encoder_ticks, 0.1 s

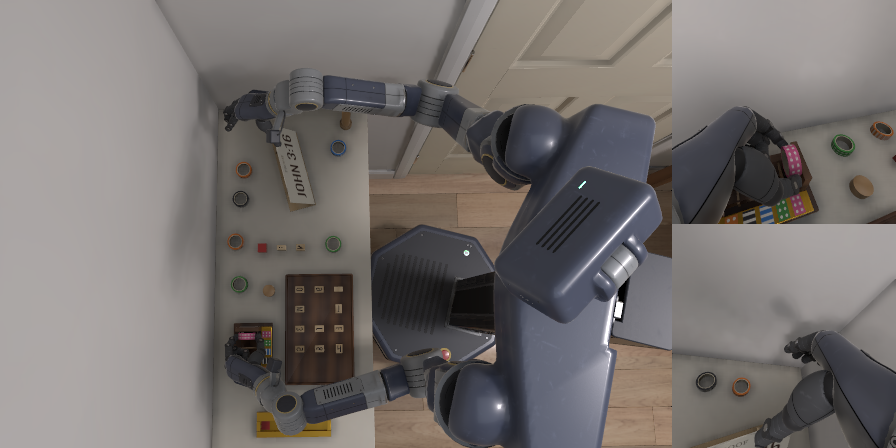R joints 41 45 -52 86 34 -73 28, 602 -212 192, 3 26 -97, 99 -11 0, 96, tips 15 -12 123, 21 106 124, 4 106 125, -13 107 122, -28 104 102. L joints 11 8 19 86 44 -65 -10, 512 243 66, 17 -63 -76, -97 -26 0, 22, tips 15 -21 124, 15 -71 126, 6 -45 63, -10 -42 56, -22 -42 51. Torso joints 659. Base. Camera 322 128 1405, 4 -15 -99, -97 -24 0
2517,2559,1461,3023,2438,1219,2362,96,15,-12,123,21,106,124,4,106,125,-13,107,122,-28,104,102,2169,2134,2260,3022,2547,1313,1934,22,15,-21,124,15,-71,126,6,-45,63,-10,-42,56,-22,-42,51,659,0,0,2048

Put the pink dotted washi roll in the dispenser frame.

2517,2559,1461,3023,2438,1219,2362,96,15,-12,123,21,106,124,4,106,125,-13,107,122,-28,104,102,2167,2130,2259,3003,2555,1332,1919,7,16,-32,122,16,-60,123,6,-45,63,-11,-42,56,-22,-42,50,659,0,0,2048
